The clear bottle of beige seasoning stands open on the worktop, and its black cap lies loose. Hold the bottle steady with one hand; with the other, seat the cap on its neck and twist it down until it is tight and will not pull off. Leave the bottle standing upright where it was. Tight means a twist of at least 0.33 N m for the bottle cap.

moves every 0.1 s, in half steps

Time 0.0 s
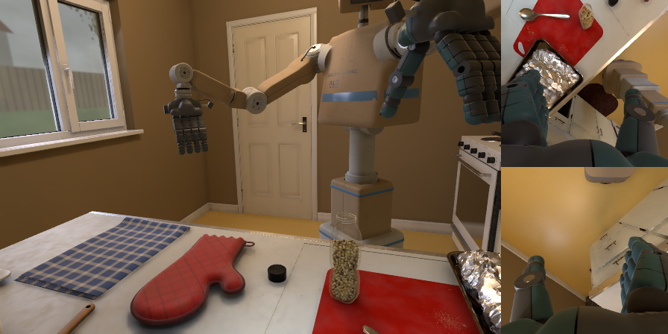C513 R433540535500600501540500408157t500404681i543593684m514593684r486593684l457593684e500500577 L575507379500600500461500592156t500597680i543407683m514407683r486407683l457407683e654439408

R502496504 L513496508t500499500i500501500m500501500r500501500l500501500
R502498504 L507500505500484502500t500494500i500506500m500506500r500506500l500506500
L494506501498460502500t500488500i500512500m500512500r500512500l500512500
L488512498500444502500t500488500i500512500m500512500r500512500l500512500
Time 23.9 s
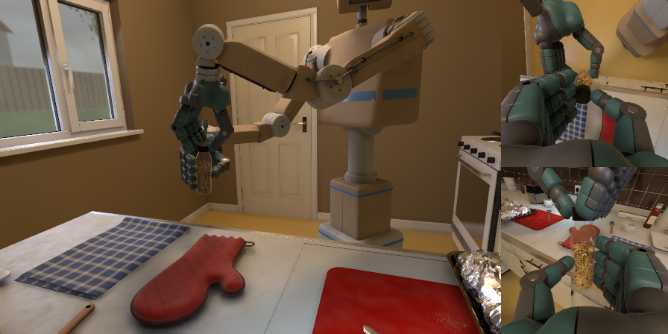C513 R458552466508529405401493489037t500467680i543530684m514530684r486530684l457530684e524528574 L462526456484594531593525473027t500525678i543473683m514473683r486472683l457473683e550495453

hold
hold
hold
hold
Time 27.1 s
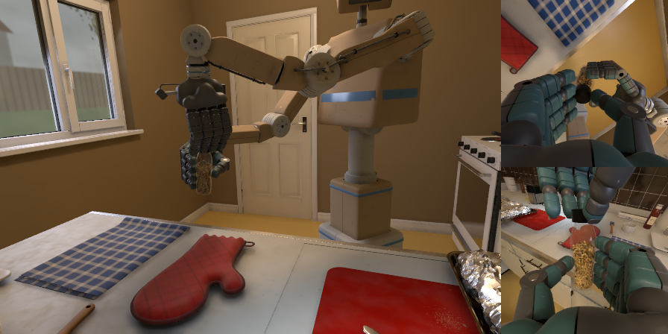C513 R458552466508529405401492489037t500467680i543529684m514529684r486529684l457529684e524528574 L460526457494597523449477583027t500525678i543472683m514472683r486472683l457473683e544486459

Lt500499500i500501500m500501500r500501500l500501500
L506498503500482498500t500501500i500499500m500499500r500499500l500499500
L507500505499450494500t500501500i500498500m500498500r500498500l500498500
L507500505497430490500t500502500i500498500m500498500r500498500l500498500
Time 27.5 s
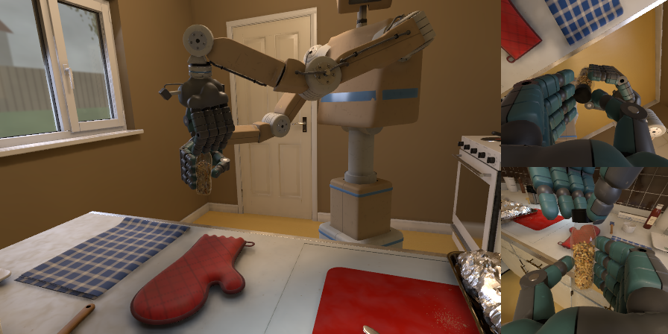C513 R458552466508529405401492489037t500467680i543529684m514529684r486529684l457530684e524528574 L460527457491597521430479568031t500528678i543470683m514470683r486470683l457470683e545488459

L507500505494426487500m500498500r500498500l500499500
L505500505494426485500r500500499
L503500506492426485500
L502498504492444487500t500504501i500505500m500505500r500505500l500505500
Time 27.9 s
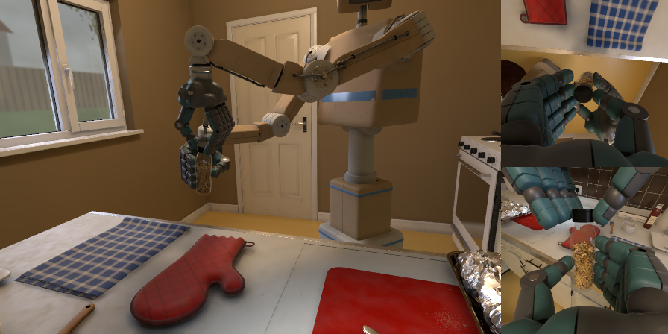C513 R458552465508530405401492489037t500467680i543530684m514530684r486530684l457530684e524527574 L460527458493599511403491522034t500529679i543470683m514470683r486470683l457470683e544490462

L504496501497472494500t500504502i500510501m500510501r500510501l500510501
Li500511501m500499501r500511501l500511501
Li500503500m500499500r500503500l500503500
Lt500491497i500501498m500499498r500501498l500501498
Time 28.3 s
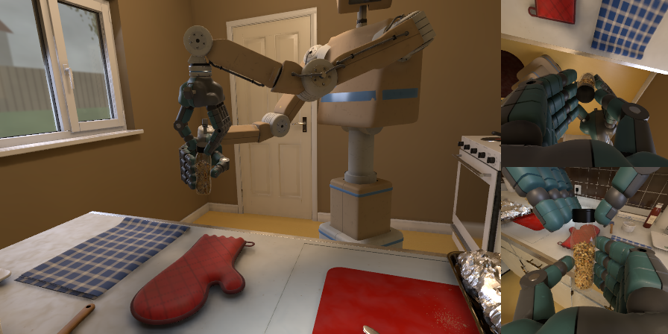C513 R458552466508530405401493489037t500467680i543530684m514530684r486530684l457530684e524527574 L460527458494599511401492514032t500533680i543475684m514475684r486475684l457475684e543489463

Lt500481494i500504497m500503497r500504497l500504497
Lt500476491i500508497m500507497r500508497l500508497
hold
L504496501498512502500t500479493i500509497m500509497r500509497l500509497
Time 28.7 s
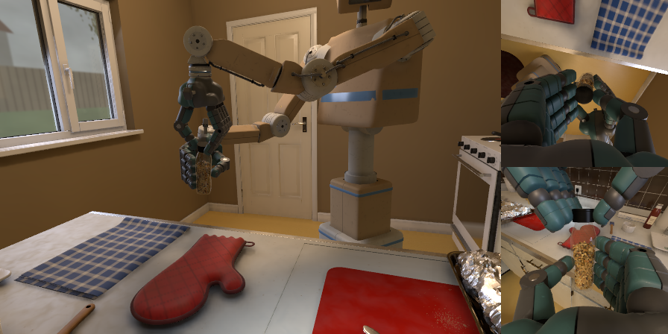C513 R458552465508529405401493489037t500467680i543530684m514530684r486530684l457530684e524528574 L460527458494599511402492516028t500528678i543475683m514475683r486475683l457475683e543489463

L506496503495532509500t500480493
L508496503494548515500
L508494503494556517500
L508494503494560517500
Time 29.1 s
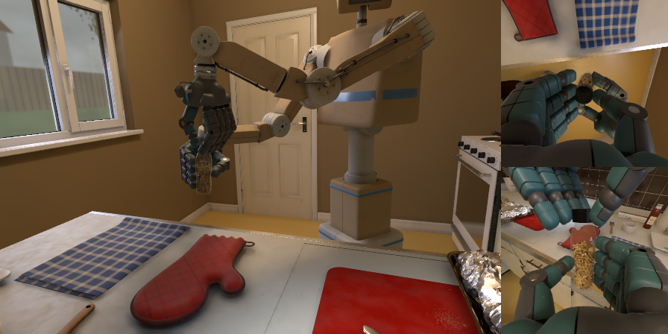C513 R458552466508529405401492489037t500467680i543530684m514530684r486530684l457530684e524528574 L461527458487599510415484551028t500528678i543475683m514475683r486475683l457475683e546495463

L506496503494562519500
L506496501494562519500
L508496501492562519500
L508496501492562519500
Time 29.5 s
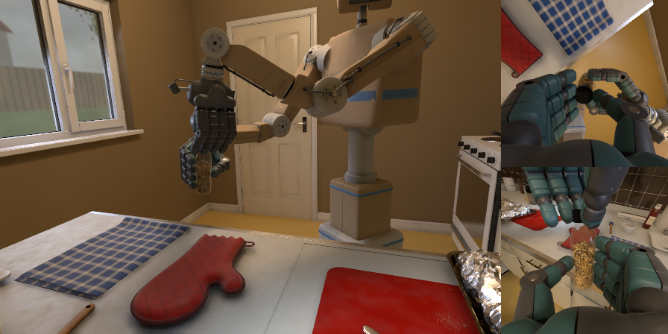C513 R458552466507529405401492490037t500466680i543529684m514529684r486529684l457529684e525528574 L461528458478597512451478584028t500528679i543475683m514475683r486475683l457475683e550501461

L506496501494562519500
L506494501494562517500
L506496501494564519500
L506496503496550515500
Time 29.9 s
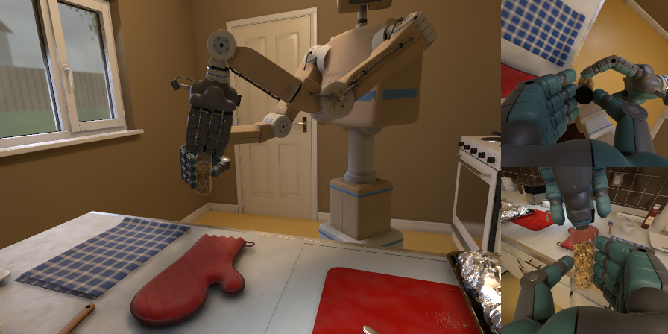C513 R458552466507529404401492491037t500466681i543529683m514529683r486529683l457529683e525528574 L462528458472594519495479598027t500528679i543475683m514475683r486475683l457475683e553505458

L506496501499526508500
hold
hold
L504494503
